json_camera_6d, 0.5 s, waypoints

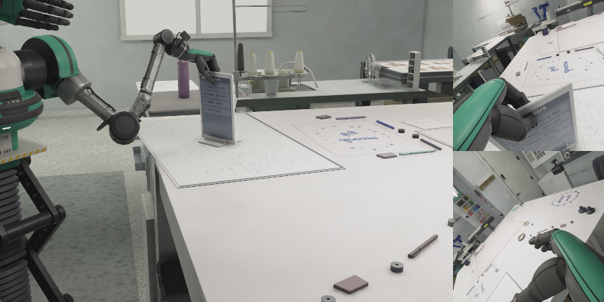R -370 -308 1221, 67 6 74, 71 26 -66, 96, tips 15 -12 123, 21 106 124, 4 106 125, -13 107 122, -28 104 102. L -42 -241 1957, 41 90 15, -75 42 -51, 0, tips 16 -39 124, 22 -55 126, 4 -53 125, -12 -52 121, -27 -51 109. Camera 1446, -1 -96 -27
{"right": {"position": [-0.370, -0.308, 1.221], "rotation": [0.229, -0.965, -0.129, 0.708, 0.256, -0.658], "gripper": 0.096, "thumb": [0.015, -0.012, 0.123], "index": [0.021, 0.106, 0.124], "middle": [0.004, 0.106, 0.125], "ring": [-0.013, 0.107, 0.122], "little": [-0.028, 0.104, 0.102]}, "left": {"position": [-0.042, -0.241, 1.957], "rotation": [0.521, -0.102, -0.847, -0.747, 0.425, -0.511], "gripper": 0.000, "thumb": [0.016, -0.039, 0.124], "index": [0.022, -0.055, 0.126], "middle": [0.004, -0.053, 0.125], "ring": [-0.012, -0.052, 0.121], "little": [-0.027, -0.051, 0.109]}}

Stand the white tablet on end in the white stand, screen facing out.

{"right": {"position": [-0.370, -0.308, 1.221], "rotation": [0.229, -0.965, -0.129, 0.708, 0.256, -0.658], "gripper": 0.096, "thumb": [0.015, -0.012, 0.123], "index": [0.021, 0.106, 0.124], "middle": [0.004, 0.106, 0.125], "ring": [-0.013, 0.107, 0.122], "little": [-0.028, 0.104, 0.102]}, "left": {"position": [-0.004, -0.246, 1.998], "rotation": [0.563, -0.141, -0.814, -0.773, 0.258, -0.579], "gripper": 0.000, "thumb": [0.016, -0.077, 0.101], "index": [0.018, -0.025, 0.110], "middle": [0.005, -0.042, 0.120], "ring": [-0.012, -0.048, 0.120], "little": [-0.025, -0.049, 0.108]}}
